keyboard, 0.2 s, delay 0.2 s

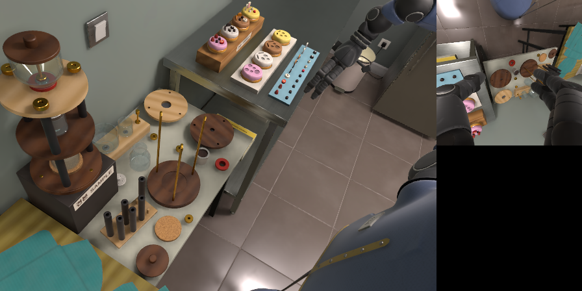R 457 674 835, -39 90 -21, -53 -41 -75, 97, tips 0 -61 177, 15 58 178, -15 58 178. Camera 1816, 14 77 62, 98 -18 0

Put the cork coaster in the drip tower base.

> a11 f3 s2 k2 q1 j3
